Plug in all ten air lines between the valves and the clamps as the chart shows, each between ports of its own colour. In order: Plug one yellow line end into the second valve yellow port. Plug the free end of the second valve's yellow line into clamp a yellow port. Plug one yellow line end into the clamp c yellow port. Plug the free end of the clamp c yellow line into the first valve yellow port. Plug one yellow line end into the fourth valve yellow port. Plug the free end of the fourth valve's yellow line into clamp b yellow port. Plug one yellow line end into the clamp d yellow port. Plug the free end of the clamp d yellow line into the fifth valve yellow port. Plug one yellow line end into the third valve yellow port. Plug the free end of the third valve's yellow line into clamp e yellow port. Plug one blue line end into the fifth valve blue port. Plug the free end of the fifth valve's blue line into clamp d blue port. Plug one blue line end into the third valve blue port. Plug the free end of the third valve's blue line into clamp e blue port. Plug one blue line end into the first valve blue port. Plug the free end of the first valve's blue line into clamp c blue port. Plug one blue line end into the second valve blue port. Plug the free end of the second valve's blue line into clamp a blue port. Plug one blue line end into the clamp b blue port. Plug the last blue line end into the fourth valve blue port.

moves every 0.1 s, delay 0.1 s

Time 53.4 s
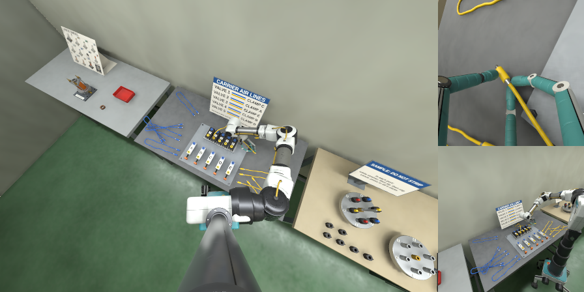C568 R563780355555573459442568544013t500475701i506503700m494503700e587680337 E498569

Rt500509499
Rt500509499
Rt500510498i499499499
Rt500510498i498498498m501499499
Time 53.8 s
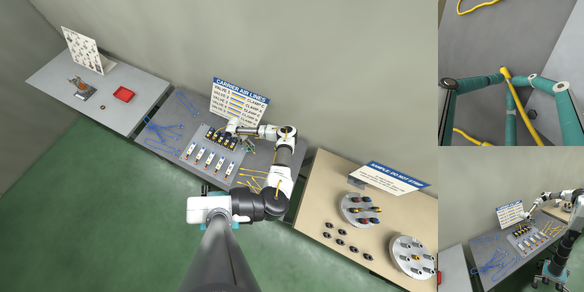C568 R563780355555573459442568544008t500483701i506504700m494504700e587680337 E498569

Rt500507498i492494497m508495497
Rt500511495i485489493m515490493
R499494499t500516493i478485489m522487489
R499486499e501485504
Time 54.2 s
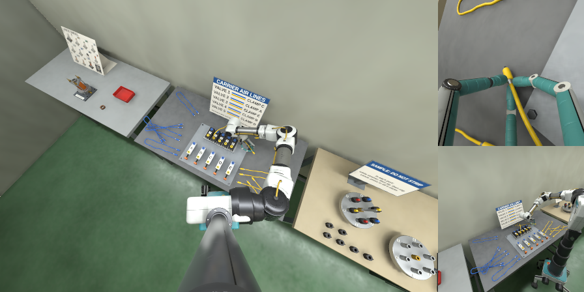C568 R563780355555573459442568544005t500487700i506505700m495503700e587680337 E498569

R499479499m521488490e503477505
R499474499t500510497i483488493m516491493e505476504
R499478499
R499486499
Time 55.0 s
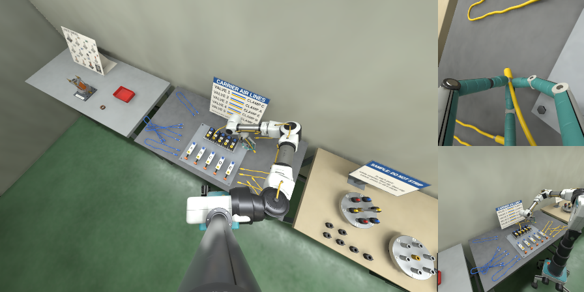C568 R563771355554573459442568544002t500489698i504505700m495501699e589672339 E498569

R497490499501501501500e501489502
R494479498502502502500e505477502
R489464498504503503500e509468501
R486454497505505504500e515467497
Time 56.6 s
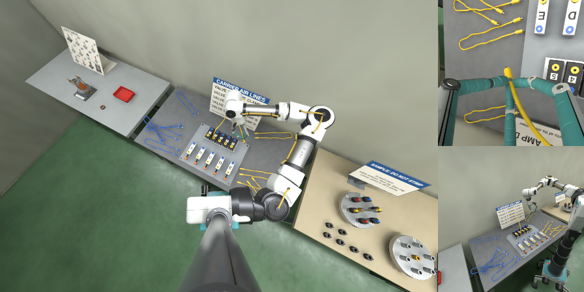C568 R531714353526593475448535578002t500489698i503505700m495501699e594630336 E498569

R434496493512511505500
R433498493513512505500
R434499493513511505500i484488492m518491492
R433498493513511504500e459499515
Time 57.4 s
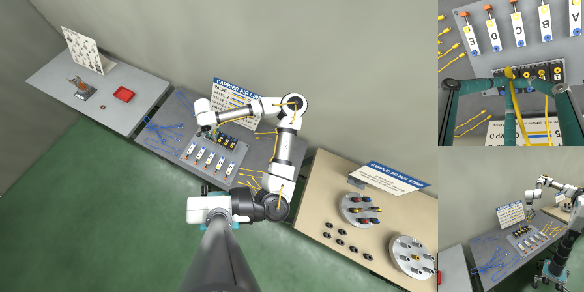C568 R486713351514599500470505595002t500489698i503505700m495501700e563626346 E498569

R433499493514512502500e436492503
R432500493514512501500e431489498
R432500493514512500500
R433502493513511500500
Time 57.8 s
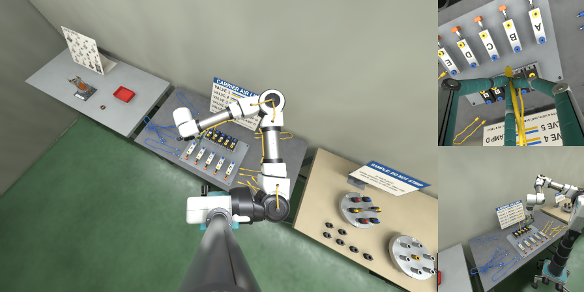C568 R463713350514598514484489598002t500489698i503505700m495501700e538622345 E498569

R441511493512510500500
R452520495510508500500
R469530496507505500500t500512496i484488491m518491491
R484535498t500511496i485488492m517492492
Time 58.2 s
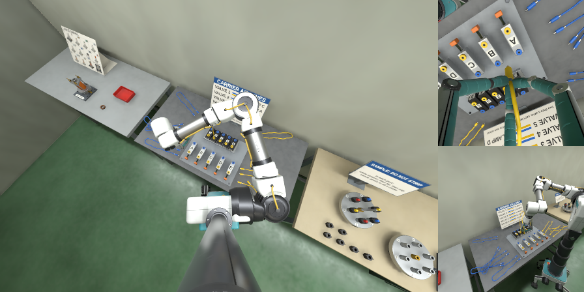C568 R444717349517595525495476597002t500489698i503505700m495501700e519625342 E498569

R495538498
R500538499501500501500
R500538498e494519502
R500538499
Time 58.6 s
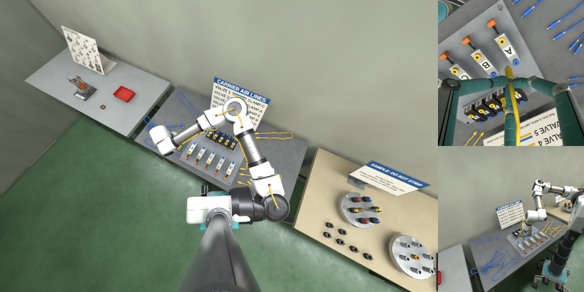C568 R442729349517595526496474596002t500489698i503505700m495501700e516631343 E498569

R500538499
R500538499
R500535499
R500530498
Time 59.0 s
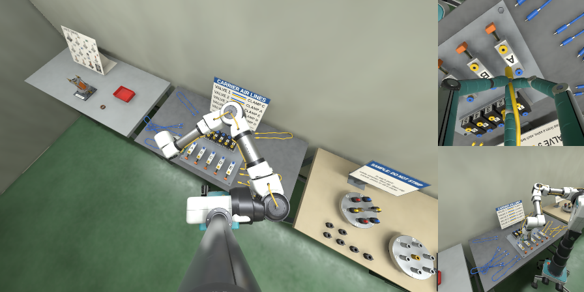C568 R442744349517595526496474596002t500489698i503505700m495501700e513640343 E498569

R500519499
hold
hold
hold
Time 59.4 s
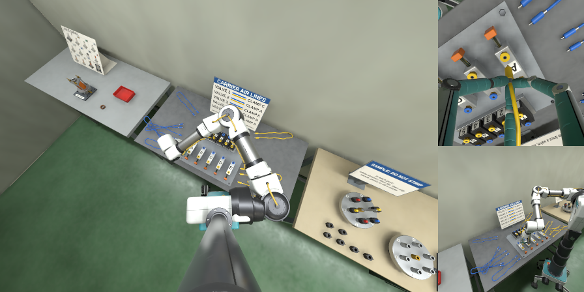C568 R442751349517595527496474596002t500489698i503505700m495501700e512643343 E498569

hold
hold
hold
R500500498
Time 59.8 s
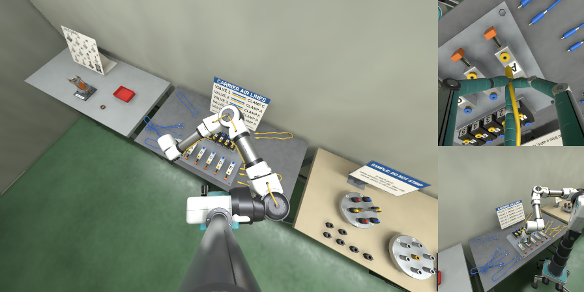C568 R442751349516595527496474596002t500489698i503505700m495501700e512643343 E498569

hold
hold
R500499499
hold
hold
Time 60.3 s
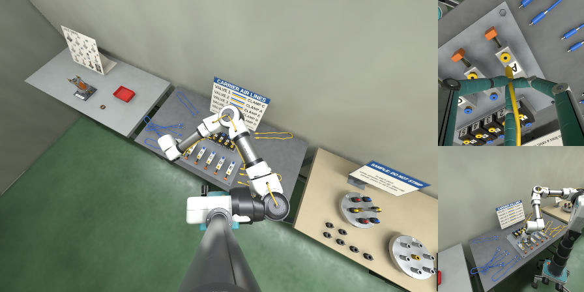C568 R442751349516595527496474596002t500489698i503505700m495501700e513643343 E498569

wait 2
R499500499500500499500
R498505499501501497500
R496510498501502493500e481515493
R495515498502502491500e477522491
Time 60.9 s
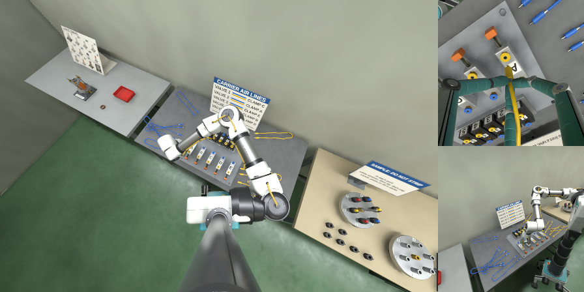C568 R442751349518595527496473596002t500489698i503505700m495501700e511644343 E498569

R494515498502502491500e477525491
R496514498
R498511498501501497500e494521497
R500509499e501519500
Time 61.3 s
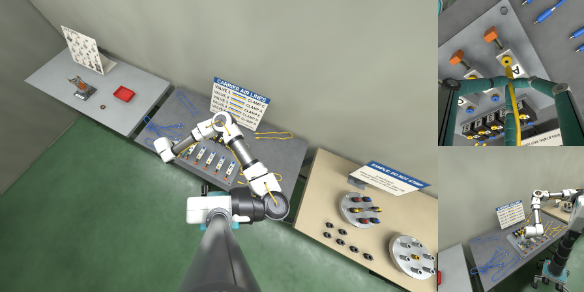C568 R441756349527592528496472596002t500489698i503505700m495501700e505651340 E498569

R500508499e504521501
R500508499e504519501
R500507499e502517500
R500506499t500512496i483487491m519491491e502513500
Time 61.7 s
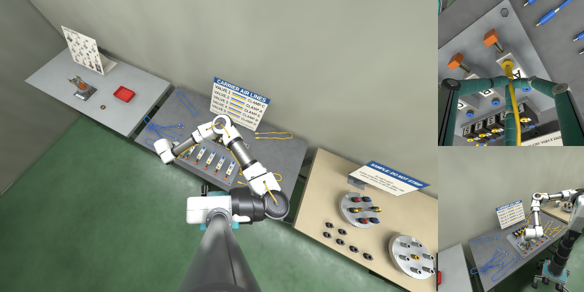C568 R441760349528592528496472596002t500490698i503506700m495502700e505659340 E498569

Rt500514496i482485490m521489490
Rt500515494i480483488m523488488
Rt500515495i482483489
hold
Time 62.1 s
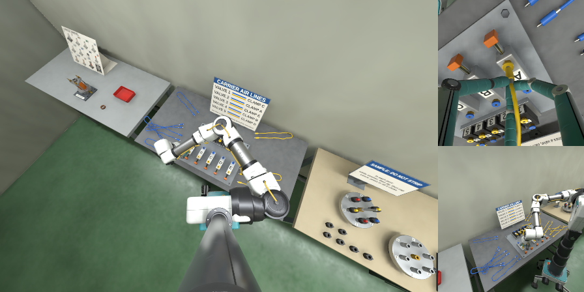C568 R441761349528592528496472596001t500491697i500506699m495501699e505661341 E498569

hold
R500504500
R500505501e502511500
R500506501e503516500
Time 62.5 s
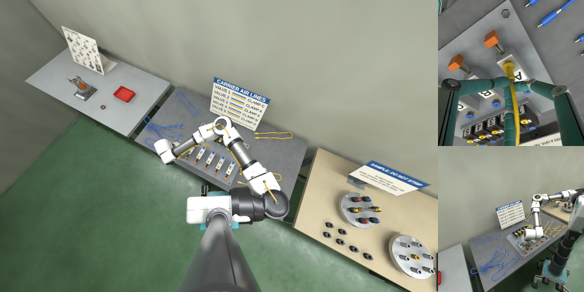C568 R441761349528592528496472596000t500492697i497506698m496499699e505661341 E498569

R501507501e504518500
Re503512500
hold
hold
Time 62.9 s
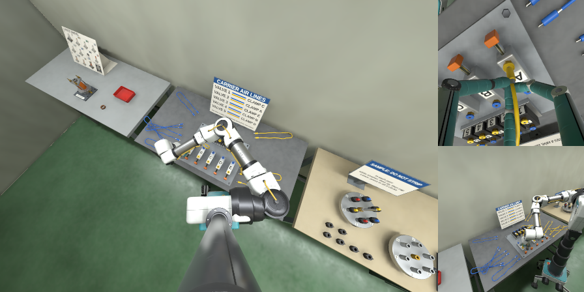C568 R441761349528592528496472596000t500492696i496506697m496500698e506665341 E498569

hold
hold
R498501500
R498500500t500513496
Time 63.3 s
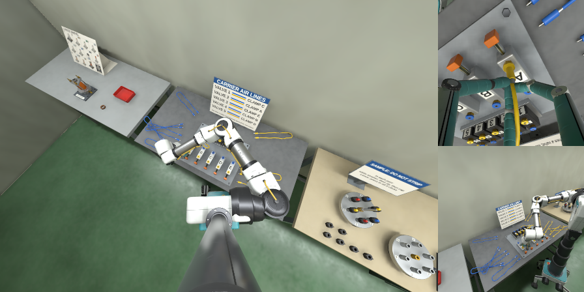C568 R441762349529592528496472596000t500492697i496507697m496499698e506666341 E498569

R498498500
R498497499
hold
Rt500499501i501492500m506501499
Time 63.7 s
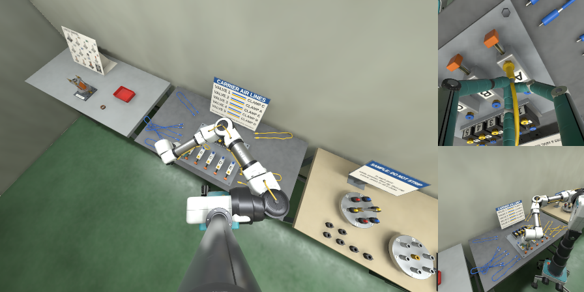C568 R441761349528592528496472596001t500491697i496506697m496498698e507665341 E498569

Rt500506498i493487495m515496494
Rt500513495i484483490m523491489
Rt500509497i490488493m516495493
Rt500491502i508498500m497506500
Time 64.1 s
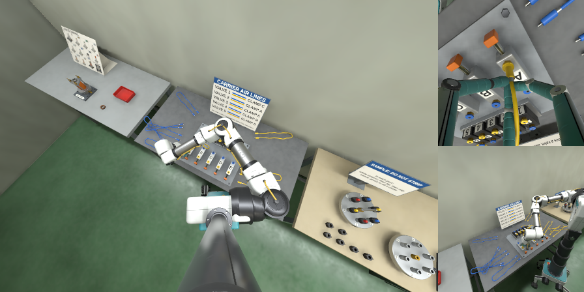C568 R441761348528592528496472596000t500491697i497504698m496498699e507665340 E498569

Ri507498500m498506499
Rt500491502i508498500m497506500
R499499499t500492501i508500501m495506501
Rt500493500i508499500m494505501
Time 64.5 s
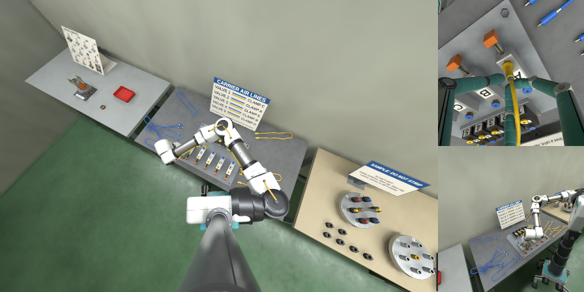C568 R441761349528592528496472596009t500481699i504505698m493502698e507665340 E498569

Ri509497500m494505501
Rt500499500i508499500m493504501
Ri507505501m495504500
Ri504506501
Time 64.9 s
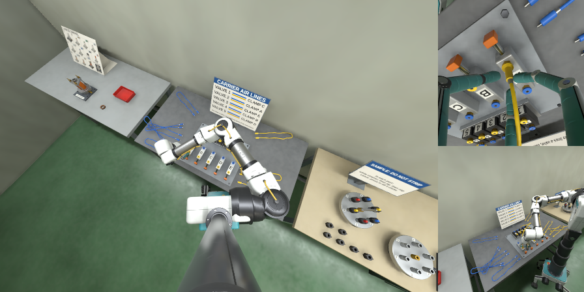C568 R441761348528592528496472596024t500475699i514503698m487508699e507665340 E498569

Ri501505501m498501500
hold
hold
R501498500498499502500
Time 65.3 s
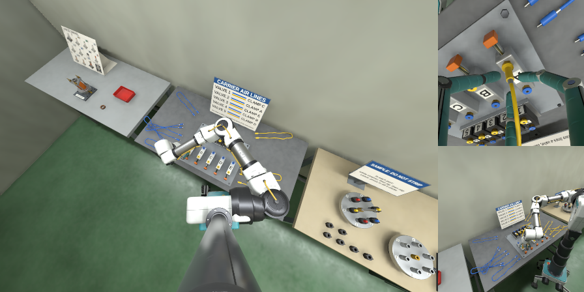C568 R441761349528592528496472596030t500476700i517510700m483509699e507665340 E498569

R502498500496499505500
R503497502493498509500
R504496502491497513500
R504495503490497515500
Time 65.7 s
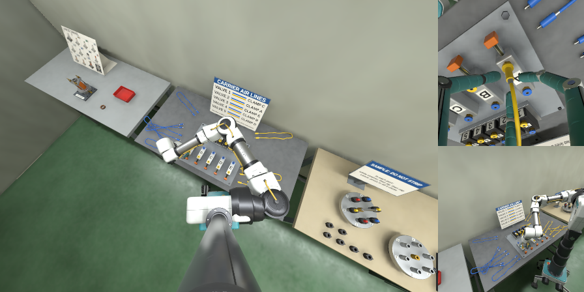C568 R442761349523594525496476597030t500476700i517510700m483509699e512665342 E498569

R504495503489497516500
R504496502491498513500
R503497501493498510500
R501498500496499506500
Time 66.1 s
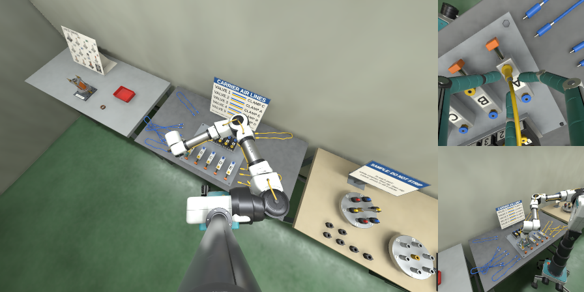C568 R441760349506599514496487599030t500476700i517510700m483509699e526667347 E498569

hold
R499499500499500501500
hold
hold
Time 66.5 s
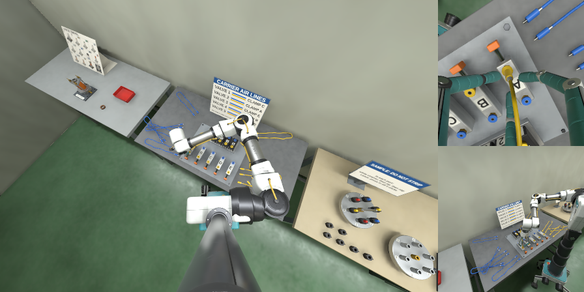C568 R441760349500600510496490599030t500476700i517510700m483509699e531668348 E498569

Rt500505501i495497501m504498502
hold
Rt500506500i495497500m506497500
Rt500508499i493496499m508496498
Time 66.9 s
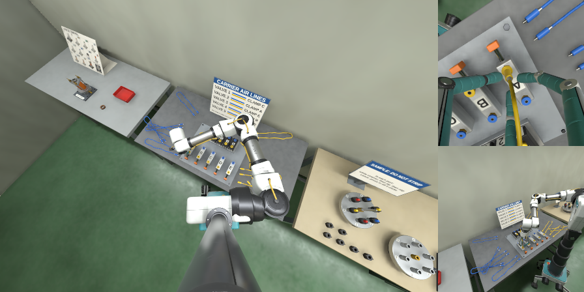C568 R441760349500600510496490599023t500480700i514508701m485508701e531668348 E498569

Rt500508499i493496499m508496498
hold
Rm502499500
Rt500502500
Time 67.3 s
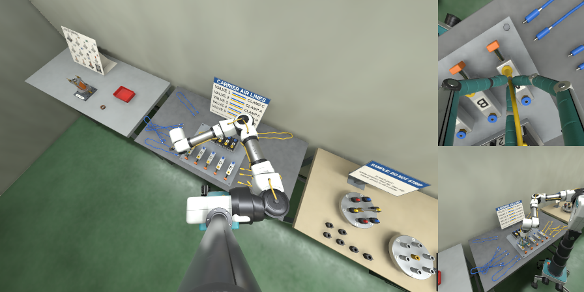C568 R441760349500600510496490599005t500488700i507504700m494503699e531668348 E498569

Rt500503500
Rt500504499
Rt500505499
hold
Rt500505498
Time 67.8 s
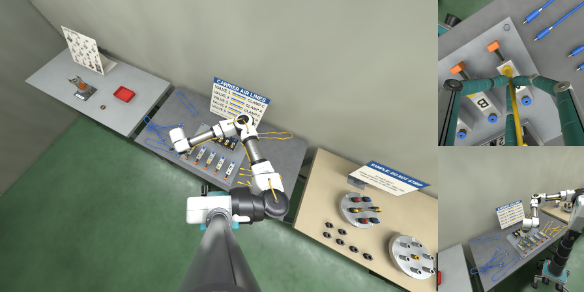C568 R441760349500600510496490599005t500489700i507505700m494504699e531668348 E498569

hold
Rt500504497
R499500499t500503498
Rt500502498
R498500499t500501500
Rt500501501
Rt500501502
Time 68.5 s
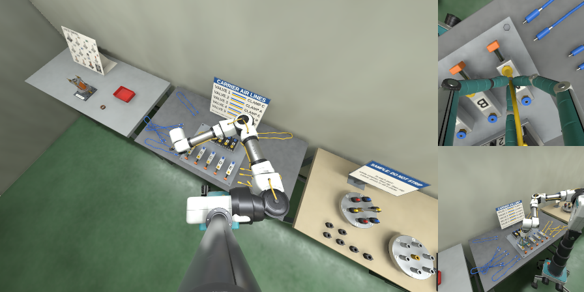C568 R441760349500600510496490599005t500489699i507505700m494504700e530668348 E498569

hold
R499500499t500501501
Rt500501499i495496499m504497500
hold
Ri495496499m505497500
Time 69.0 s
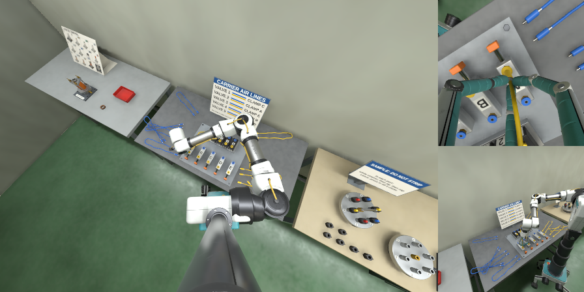C568 R441760349500600510496490599004t500489700i506505700m494503700e530668348 E498569

Rt500506498i494496497m506497497
Rt500513496i485491493m515492493
Rt500520492i477486488m523488488
Rt500522491i474485486m526486486
hold
Rt500519492i477486488m523486488
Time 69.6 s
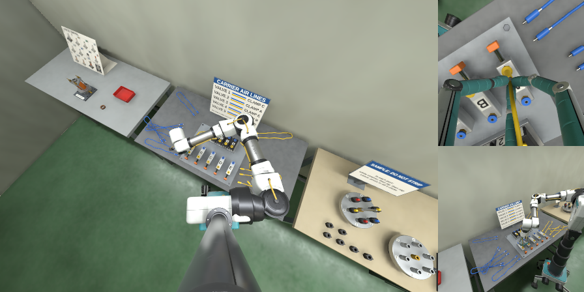C568 R441760349500600510496490599002t500490699i505504699m496503700e530668348 E498569

Rt500513496i484490493m515490493
Rt500494500i505503500m494503500
Rt500496498i504503499m495503499
Ri504503499
